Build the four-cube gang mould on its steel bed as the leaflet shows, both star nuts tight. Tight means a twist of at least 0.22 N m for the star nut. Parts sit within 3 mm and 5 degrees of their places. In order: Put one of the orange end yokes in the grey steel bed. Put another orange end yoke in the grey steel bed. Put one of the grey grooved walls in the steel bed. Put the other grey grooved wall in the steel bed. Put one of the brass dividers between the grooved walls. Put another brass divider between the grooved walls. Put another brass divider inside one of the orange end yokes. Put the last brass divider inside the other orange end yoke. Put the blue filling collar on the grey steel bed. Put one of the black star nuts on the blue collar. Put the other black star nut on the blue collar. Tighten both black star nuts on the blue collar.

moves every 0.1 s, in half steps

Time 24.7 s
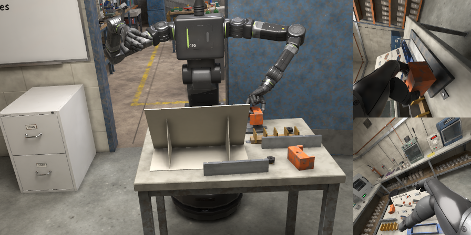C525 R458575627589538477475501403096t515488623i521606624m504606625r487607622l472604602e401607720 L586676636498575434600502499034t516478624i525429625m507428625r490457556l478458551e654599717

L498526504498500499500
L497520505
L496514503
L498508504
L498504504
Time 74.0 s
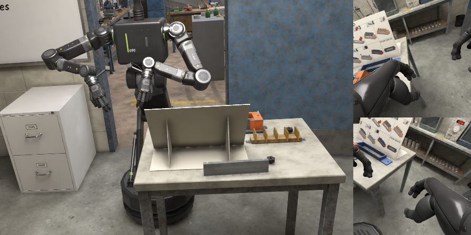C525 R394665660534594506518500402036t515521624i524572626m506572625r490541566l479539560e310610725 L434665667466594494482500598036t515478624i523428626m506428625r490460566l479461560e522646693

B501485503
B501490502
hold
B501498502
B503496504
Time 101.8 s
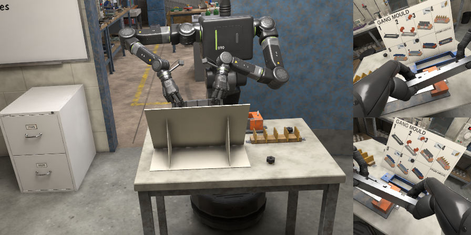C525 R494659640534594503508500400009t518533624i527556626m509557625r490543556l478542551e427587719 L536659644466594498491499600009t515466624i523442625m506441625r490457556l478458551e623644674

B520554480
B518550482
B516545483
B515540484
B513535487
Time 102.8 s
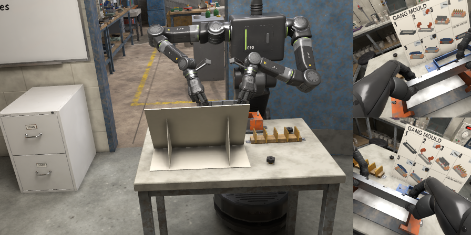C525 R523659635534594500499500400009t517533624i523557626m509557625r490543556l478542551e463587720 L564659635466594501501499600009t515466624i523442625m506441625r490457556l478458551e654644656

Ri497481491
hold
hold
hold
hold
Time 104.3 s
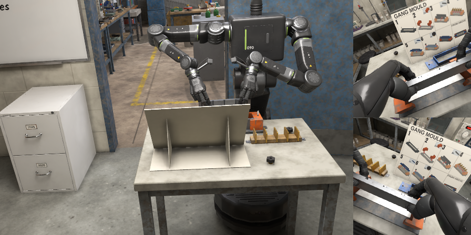C525 R526660642534594499498500400009t517534623i524558626m504558625r490543556l478542551e464585723 L567660641466594501501499600009t516465624i523441626m506441625r490457556l478458551e657646658

R515520526m501486493 L513522526
R506518510 L507518508
L503508499
R503500499
Rt502532484m498485492 L503494499
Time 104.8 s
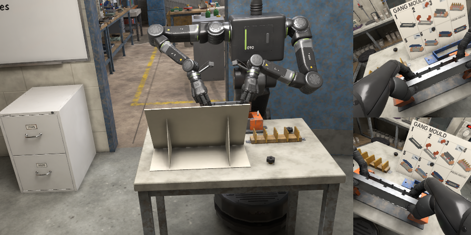C525 R527664645534594499498500400009t517534623i523558626m507558625r490543556l478542551e464586722 L569665644466594501501499600009t516465624i523442626m506441625r490457556l478458551e659649661

Lt505469485
Rm500486493
Rm502488494
L503494499
R503496495t502532485m499485493 L504496493
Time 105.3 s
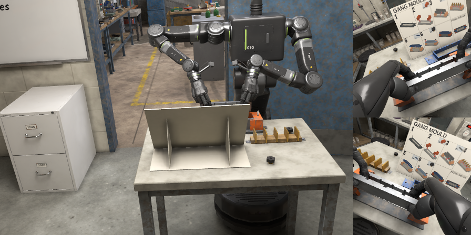C525 R527664645534594499498500400009t516534623i523558626m506558625r490543556l478542551e464586722 L569665644466594501501499600009t516465624i523441626m506441625r490457556l478458551e659649661

R504498489 L505498487
R505500482 L506500481
R504500480 L504500480e508490490
R504500480m500487493 L504500480e506490489
R503500481 L505500482
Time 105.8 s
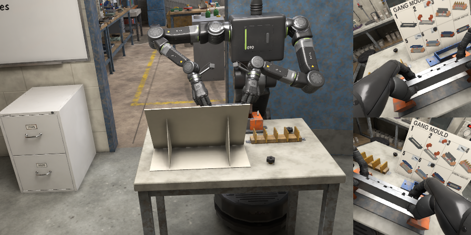C525 R528666640534594499499500400009t516534624i523558626m505557625r490543556l478542551e463589718 L569666640466594501501499600009t516465624i523441626m506441625r490457556l478458551e661647660

R503502486 L506502485
R503502490 L504502489
R502504496 L505504496
R502506501 L504506500
R501506503t501532484 L504504502
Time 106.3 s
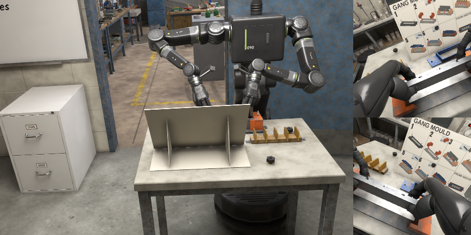C525 R528668637534594499499500400009t516534624i523558626m505557625r490543556l478542551e464591715 L570669637466594501501499600009t516465624i523441626m506441625r490457556l478458551e663648660

R503502504 L504502502
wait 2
R501494503
hold
Rt500532485
Lt504469485
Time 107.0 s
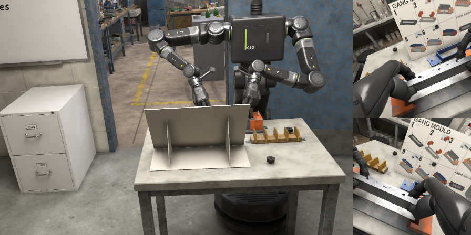C525 R528670637534594499498500400009t516534624i523558626m505557625r490543556l478542551e464592715 L570670637466594501501499600009t516465624i523441626m506441625r490457556l478458551e663648661

R503494504 L503494504
R501498510 L504500509
R502504517500500500500 L504504518
R502510526 L504508525
R503512529 L504512527
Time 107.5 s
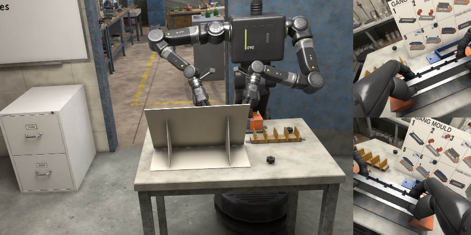C525 R528672641534594499498500400009t515534624i523557626m505557625r490543556l478542551e464591716 L570672641466594501501499600009t516465624i523441626m506441625r490457556l478458551e663649662

R504514527 L504516525
R502516522 L505516521
R501520514 L504518514
R502520508t499532485 L505520507e503504504
R502516505 L504518505e504500502
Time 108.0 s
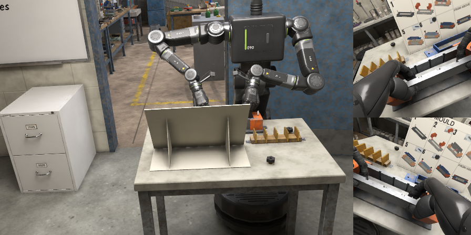C525 R528678644534594499498500400009t515534624i523557626m505558625r490543556l478542551e464592716 L570678644466594501501500600009t516465624i523441626m506441625r490457556l478458551e664652665

R502512505 L503512504e502500501
R501510503 L503508504
R501508503 L504506502
R501502503 L504502502
R502500501 L504500502
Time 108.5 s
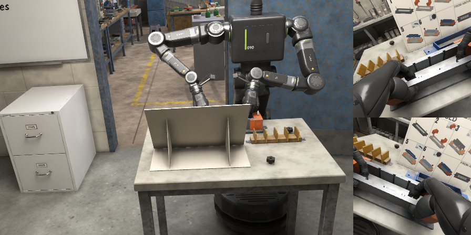C525 R528681644534594499498500400009t515534624i523557626m505558625r490543556l478542551e464594715 L570682644466594501501500600009t515465624i523441626m506441625r490457556l478458551e665652666

hold
R501496503
hold
L502494501
R502500501t499528488i498484493m500487494 L502498501t503472488i498515494m499514493
Rt499513496i499493498m500494498 Lt501487495i499507497m500507497
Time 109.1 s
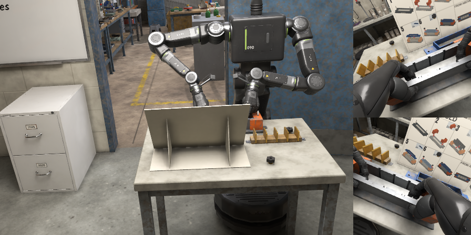C525 R528682644534594499498500400009t515533624i524557626m504557625r490543556l478542551e464594714 L570682644466594501501500600009t515465624i524442626m505441625r490457556l478458551e665653666

R501500503t500500499i499500500m500501500 Lt501500500i499500500m501500500
Rt500500499i499502500 Lt500501500i499499500m500499500
Rt500499500i500502500m500502500 Lt500501500i500498500m500498500
Rt500499500i500502500m500502500 Lt500501500i500498500m500498500
Rt500497500i500504500m500504500 Lt500503500i500496500m500496500
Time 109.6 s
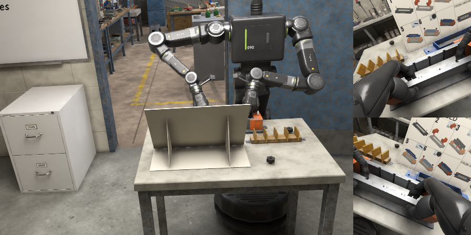C525 R528682645534594499498500400015t515531624i523561626m504561626r490543556l478542551e464594714 L570682644466594501501500600015t515468624i523438626m506438626r490457556l478458551e665653666

Rt500494500i500508499m501507499r500498504l501498503 Lt500506500i500493500m500494500r500502503l500501502
Rt500496501m501506500r500499504l500499503 Lt500505500i500495500r500503504l501502505
Ri500504500r500498507l500499504 Lr500502507l500501504
Rm501501500
R503490499r500500503 L503492499r500501503l500500502
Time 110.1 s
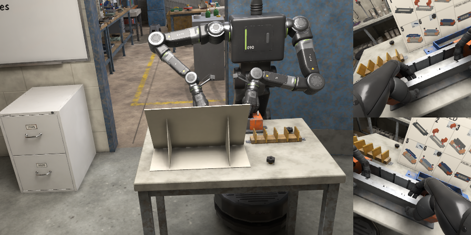C525 R528682645534594499498500400026t514526625i523568626m506567625r490540563l478540556e464594714 L570682644466594501501500600026t515474624i523433626m506433626r490460563l478460556e665653666

R503480499r500500502l500500502 L502482501r500500502
R503464499r500500502 L502466501r500500502
R501452498l500500502 L502452501r500500502l501500502
R503442499r500500501l501499502 L501442498
R502442501 L501440498e481482476
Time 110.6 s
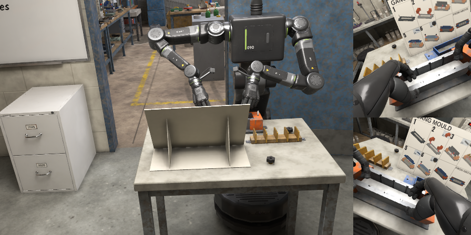C525 R528671645534594499498500400026t514526625i523568626m506567625r490540566l479540559e463590718 L570671644466594501501500600026t515474624i523433626m506433626r490460566l479460559e663651664

R502450501 L501450498l500501501
R503464499 L503464499
R503478499 L502480501
hold
L501496498
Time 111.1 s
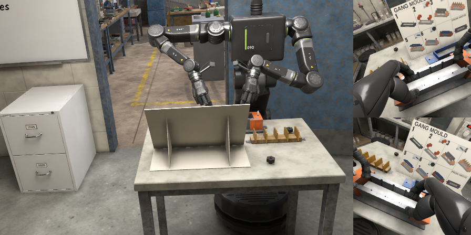C525 R528665645534594499498500400026t514526625i523568626m506567625r490540566l479539559e463586721 L570665644466594501501500600026t515474624i523433626m506433626r490460566l478461560e660649661

hold
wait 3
R502498496 L503500499
L504500497
hold
hold
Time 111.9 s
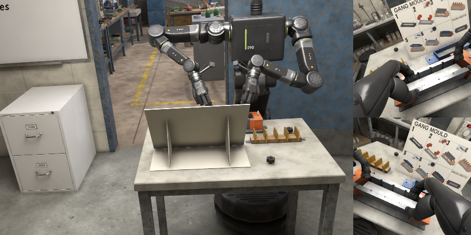C525 R528665644534594499498500400026t514526625i523568626m506567625r490540566l479539559e463586721 L570665644466594501501500600026t515474624i523433626m506433626r490460566l478461560e661649661

hold
L501498494499506497500i501502499m500501499
L502500488499512493500t500495499i500504499m500503499l501500499
L504502477500520488500t500498500i500501500m500502500l501500500
L505504471500528484500t500495499i500502499m500502499
L503504465497532480500t501488497i499506498m500505498r500500498l500499498
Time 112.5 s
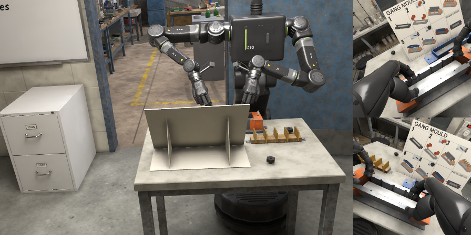C525 R528665645534594499498500400026t514526625i523568626m506567625r490540566l479539559e463586721 L570666640474596504514500599020t515471624i523436625m506435625r490460566l479461559e662645657

L503504465495534479500t500501501i500499501m500499501r500499500l500499500
L503506465494536481500l500500501
L505506466493536480500i501496501m500497501r500500501e508460468
L505504466490536481500
L503504465490534481500t500501500
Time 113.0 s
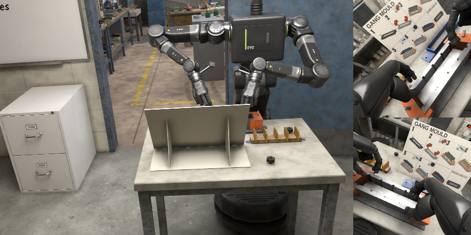C525 R528665644534594499498500400026t514526625i523568626m506567625r490540566l479539559e463586721 L572667631494600503544500590022t515471625i524435625m506435625r490460566l479461560e664636649

L505506466489534483500
L504504468488536484500
L505504466488536484500
L507506467486536483500
L506506469485534485500
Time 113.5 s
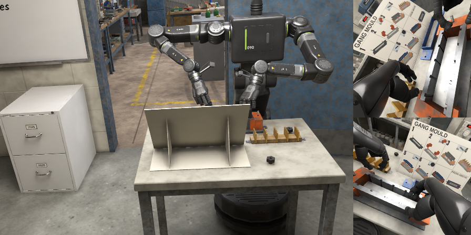C525 R528665644534594499498500400026t514526625i523568626m506567625r490540566l479539559e463586721 L573669622509599493570499572022t515472625i524435625m506434625r490460566l479461560e665628645

L506506469484534487500
L506506469483534489500
L507506467481536489500e511472488
L508506468481536489500
L508506468481536492500
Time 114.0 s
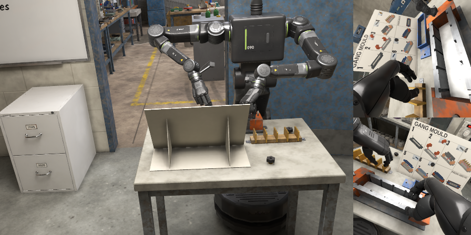C525 R528665644534594499498500400026t514526625i523568626m506567625r490540566l479539559e463586721 L574671613515595473588499547022t515472625i524435625m506434625r490460566l479461560e668622642

L507506470481536494500
L507506470481534494500
L510506469481534494500
L510506469480536496500
L510508469479534497500
